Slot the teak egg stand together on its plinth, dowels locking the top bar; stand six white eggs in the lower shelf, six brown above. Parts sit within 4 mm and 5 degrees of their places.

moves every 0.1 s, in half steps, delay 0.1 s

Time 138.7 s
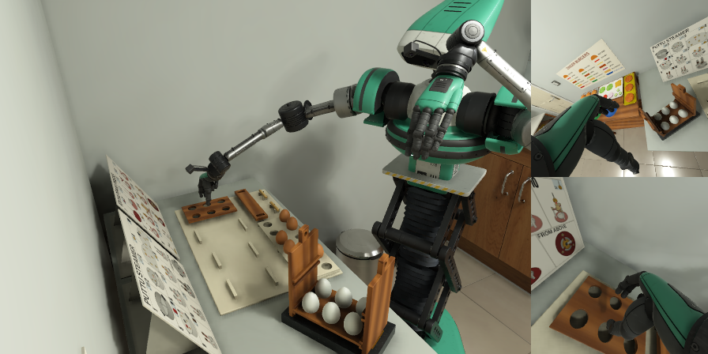C527 R435691589486599498461497592050t515515624i523579625m506579625r490540566l479539559e522617606 L580582443501600500567500574096t515512623i521394624m504394625r487393622l472396602e658585435

Rt500469496i499529494m499526496r498507527l500500515
Rt500458486i498537487m498541488r496544547l497520540
Rt501466484i498532485m498538485r498578535l492562538
Rt500479485i499521487m498522489r500578508l490583507
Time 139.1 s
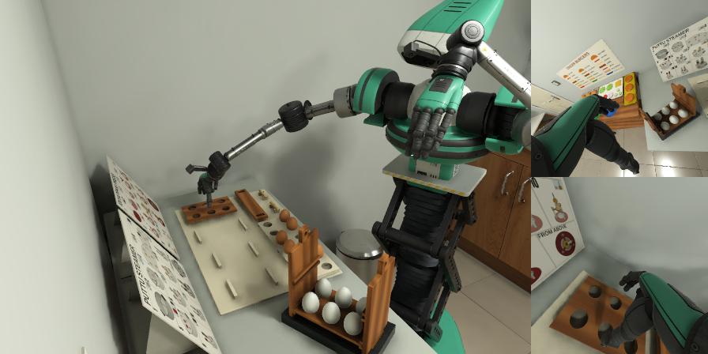C527 R435691589486599498461497592096t515477618i522615617m505613618r490564609l477547592e522617606 L580582443501600500567500574096t515512623i521394624m504394625r487393622l472396602e658585436

Rt500492493m499511493r499542493l491562483
Rt500497496m500505497r500515493l499523485
Rr499508496l501506493
R501512497t500501500i500500501m500501500r499503499l502503497
